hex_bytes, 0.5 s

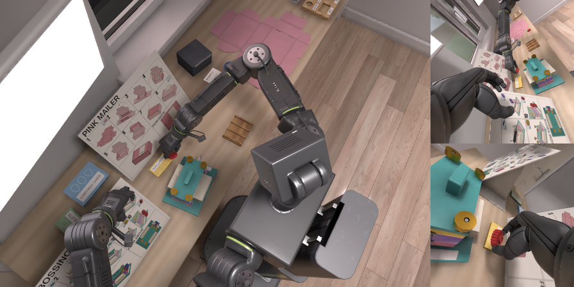R -143 1096 411, -6 100 0, -75 -5 -66, 14, tips 13 22 104, 12 58 105, 5 38 53, -9 35 47, -18 35 43. L -228 855 160, 0 100 0, -17 0 -99, 40, tips 12 -13 104, 20 -66 105, 6 -66 105, -8 -34 55, -18 -33 50. Base. Camera 1178, 2 92 38, 100 -2 0

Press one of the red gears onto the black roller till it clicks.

7E258875A7B3B80CB0FE57F27FC8007FE7F47F38008008008008008008008008008027FC7FF80080080081E800800800800800800800800800800800800800800800800800800
